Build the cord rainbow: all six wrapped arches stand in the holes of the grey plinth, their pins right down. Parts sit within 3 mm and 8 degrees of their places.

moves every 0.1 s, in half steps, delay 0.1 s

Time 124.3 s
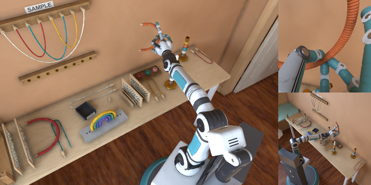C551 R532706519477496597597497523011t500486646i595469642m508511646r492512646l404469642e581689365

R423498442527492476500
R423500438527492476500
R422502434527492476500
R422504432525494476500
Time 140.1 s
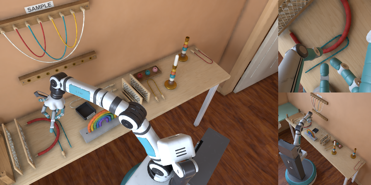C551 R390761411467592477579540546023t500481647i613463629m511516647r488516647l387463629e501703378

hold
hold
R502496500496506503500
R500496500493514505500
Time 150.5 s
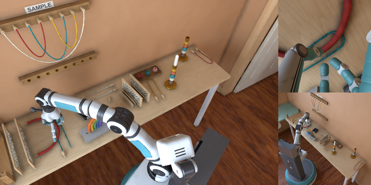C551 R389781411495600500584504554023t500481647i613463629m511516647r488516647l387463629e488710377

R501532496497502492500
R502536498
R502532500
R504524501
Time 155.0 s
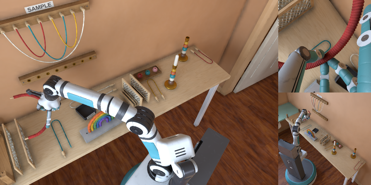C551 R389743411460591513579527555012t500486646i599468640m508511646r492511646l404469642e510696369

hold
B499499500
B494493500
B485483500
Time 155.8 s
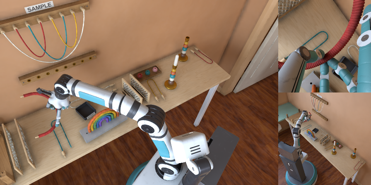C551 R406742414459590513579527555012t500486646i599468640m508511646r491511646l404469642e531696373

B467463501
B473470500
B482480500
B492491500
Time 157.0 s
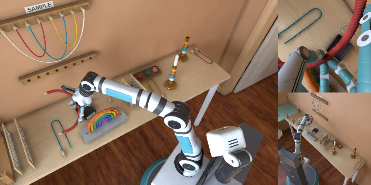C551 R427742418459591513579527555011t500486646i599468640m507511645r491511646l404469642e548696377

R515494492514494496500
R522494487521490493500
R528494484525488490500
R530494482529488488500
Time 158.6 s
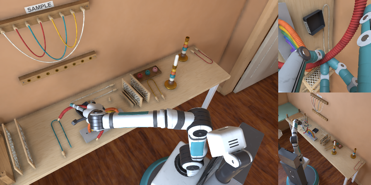C551 R449739408471565570548447570011t500487646i599468640m508511646r492511645l404469642e570690365

R527498488530486486500
R527500488530486486500
R529504488531486488500
R529504490531486488500
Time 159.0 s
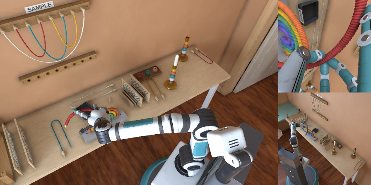C551 R455738405468550581534427559011t500487646i600468640m508511646r492511645l404469642e576690365

R527506490531486488500
R525506492531484488500
R526508496531484488500
R526508498531484490500
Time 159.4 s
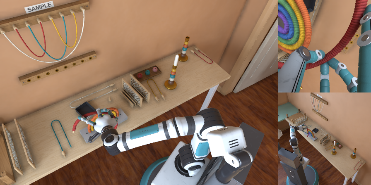C551 R461740403461531587519411540011t500487646i600468640m508511646r492511645l404469642e581689366

R522508501531484492500
R519508505531486492500t500504498m498499499r501498499
R518510510531486492500
R514512510531484494500
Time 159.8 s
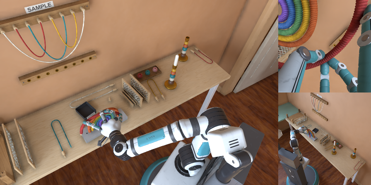C551 R464741404453515587511403522011t500487646i600468640m507511646r492511645l404469642e585690367

R510516513531482494500
R504528518527484494500
R499536520522486497500
R496532517514490498500
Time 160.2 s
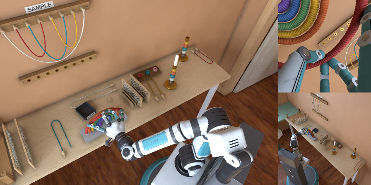C551 R465746407443498582505400501011t500487646i600468640m507511646r492511645l404469641e584690366

R497522510
hold
R500502502
hold
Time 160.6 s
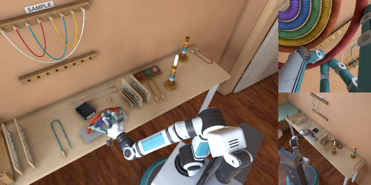C551 R464750409440495580504400497011t500487646i600468640m507511646r492511645l404469641e581689366

hold
hold
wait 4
R499502504
R497506508498502498500
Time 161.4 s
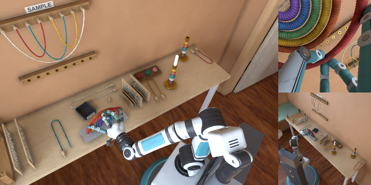C551 R464750409440495580504400497011t500487646i600468640m507511646r492511645l404469641e580689366

R493510511496504499500
R492512513496504499500
R492512513496504499500
R496510513496504499500
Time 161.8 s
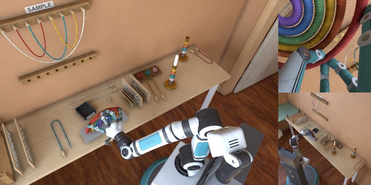C551 R462753412443499582503400500011t500487646i600468640m507511646r492511645l404469641e577690365

R497508508
R497504506498502500500
R499502504
hold
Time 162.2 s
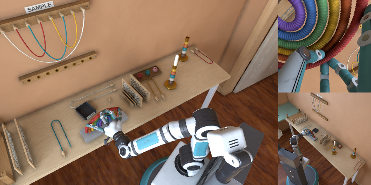C551 R461754413444500583503400501011t500487646i600468640m507511646r492511645l404469641e575690365

Rm499498499
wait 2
R502500500
R502502500
R502506502
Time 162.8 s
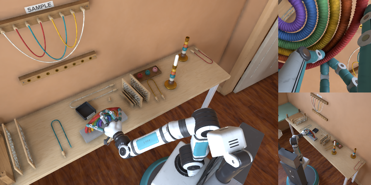C551 R461755413444500583503400501011t500487646i600468640m507511645r492511645l404469641e574690365

R502508502
R502508502
R502506502
hold
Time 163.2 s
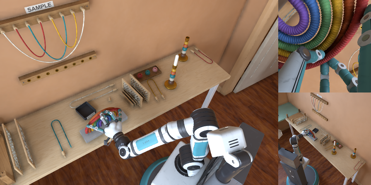C551 R461757413444500583503400501011t500487646i600468640m507511645r492511645l404469641e573690365

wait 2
Rt500502499i502499499m500499500r501499500
R500496500t500499500i501500500m499500500r500499500
R502492500m500501500r500501500
R502486500i499500501m501501500r499501500
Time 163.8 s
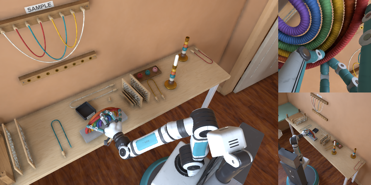C551 R461756413444500583503400501012t500486646i601468639m507511646r492511646l404469642e573690365

R504478499t500499500r499502500
R504474497m501502500r499502500
R504480497t500496499m503504500r497504500
R502488500t500496499r498502500
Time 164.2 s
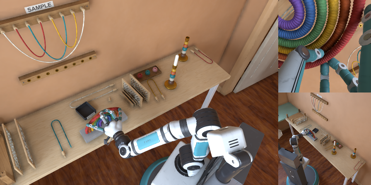C551 R461752412444500583503400501015t500484647i600468640m508513646r491513646l404469642e577690366

Rt500496499
Rm501501500
Rt500500501i501500499l499500499
Rt500500501i507498495m501501501r499501501l491497494
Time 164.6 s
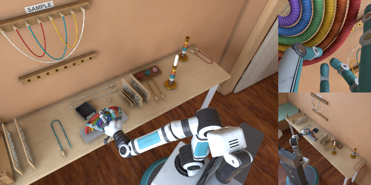C551 R461751412444500583503400501022t500479646i600468640m511516645r489515646l404469641e577690366

Ri509497493r499502501l489496493
Ri509497493l490497493
Ri506498494m501501500l491497493
Ri505498496r499501500
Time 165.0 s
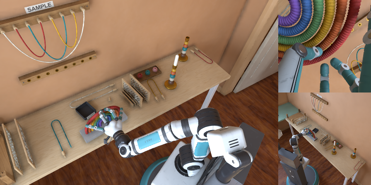C551 R461751412444500583503400501024t500480646i609465633m511516646r488516646l394465635e577690366

Rl495498496
Rt500499500
Ri502499498
hold
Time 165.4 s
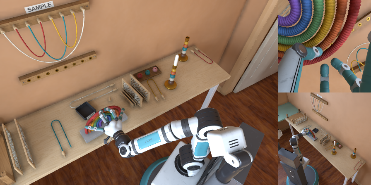C551 R461751412444500583503400501026t500479646i612464630m512517646r488517646l388463630e577690366

Rl499500499
hold
hold
R502498500
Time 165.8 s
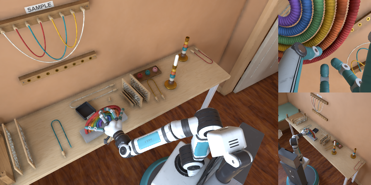C551 R461751412444500583503400501026t500479646i613463629m512517646r488517646l389464631e577690366

R505496495l498499498
R511496490
R518494481
R524490470l499500499
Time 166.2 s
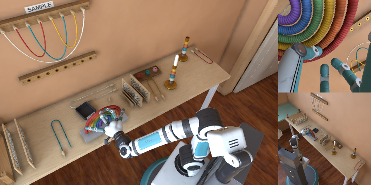C551 R463751411444500583503400501026t500479646i613463629m512517646r488517646l388463630e579689366

R531486459
R536486455
R535488459
R530492466
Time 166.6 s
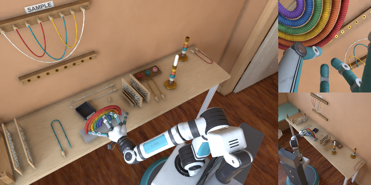C551 R470748400444500583503400501026t500479646i613463629m512517646r488517646l389464631e587690367

R521494475l498499498
R512496484
R507498495
Rl499500499
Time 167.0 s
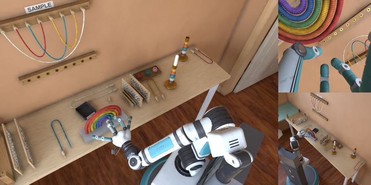C551 R474748396444500583503400501026t500479646i613463629m512517646r488517646l388463630e589690368

hold
hold
hold
hold
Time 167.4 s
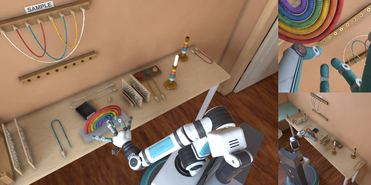C551 R474747396444500583503400501026t500479646i613463629m512517646r488517646l389464631e589690368

hold
hold
hold
hold
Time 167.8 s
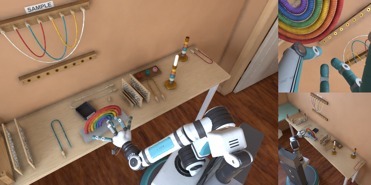C551 R474747396444500583503400501026t500479646i613463629m512517646r488517646l389464631e589690368

done
